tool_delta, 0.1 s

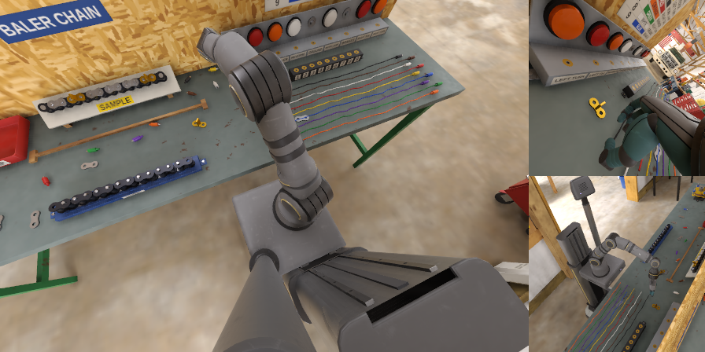R -66 509 578, 0 100 0, 81 0 58, 19, tips 14 17 91, 14 62 91, 5 36 62. Base. Camera 578, 0 93 36, 100 0 0

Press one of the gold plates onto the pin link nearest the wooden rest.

R522556514500500520501t500499499i500501500m500500500 B500500500
